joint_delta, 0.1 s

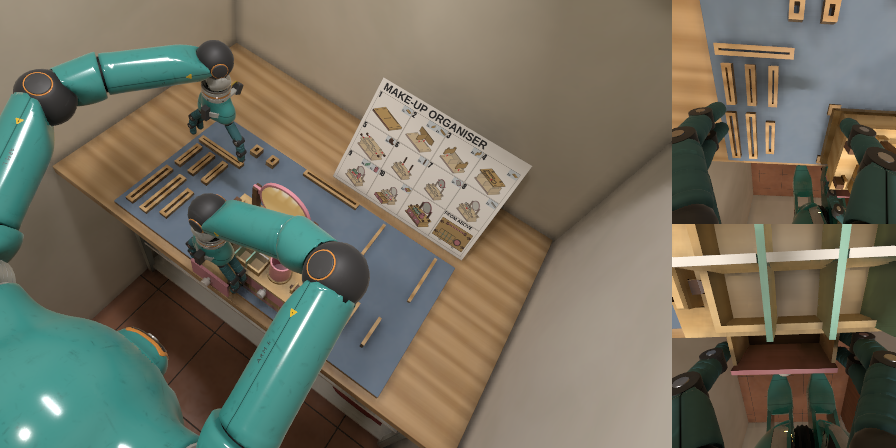R joints 137 30 -106 104 -68 59 0, 396 56 75, 2 1 -100, 1 -100 -1, 105, tips 0 -62 146, 12 61 147, -12 60 147. L joints 118 58 -88 66 -74 91 -57, 617 243 164, -1 0 -100, 1 -100 0, 118, tips 0 68 145, 12 -67 147, -12 -67 147. Torso joints 421. Base. Camera 81 -282 1020, 52 18 -84, 56 -81 17

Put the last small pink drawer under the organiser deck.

R500500500501500499500514t500493500i500506500m500508500 L500500500500500500500501t500501500i500500500m500500500 B500500500
